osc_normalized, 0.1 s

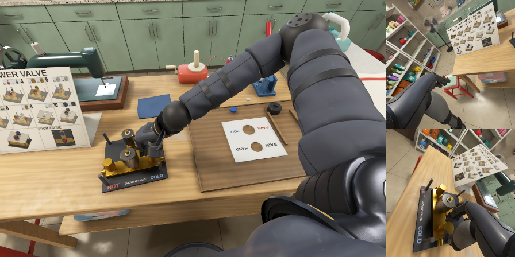R 468 -80 81, -1 0 -100, 75 66 -1, 22, tips 14 27 124, 24 64 125, 6 64 125, -10 40 64, -22 39 58. L 291 465 314, 0 0 -100, -98 -18 0, 96, tips 15 12 123, 21 -106 124, 4 -106 125, -13 -107 122, -28 -104 102. Base. Head -30 50. Camera 117 -39 593, 56 -32 -77, -50 -87 0

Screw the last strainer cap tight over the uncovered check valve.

[0.002, 0.002, -0.001, 0.000, 0.003, -0.280, 0.87, 0.000, 0.000, 0.000, 0.000, 0.000, 0.000, 0.000, 0.000, 0.000, 0.002, 0.000, -0.014, 0.000, 0.000, 0.000, 0.000, 0.000, 0.000, 0.000, 0.000, 0.000, -1.00, 0.000, 0.000, 0.000, 0.000, 0.000, 0.000, 0.000, 0.000, 0.000, 0.000, 0.000, 0.000, 0.000, 0.000, 0.000, 0.000, 0.000, 0.000, 0.000, 0.000]
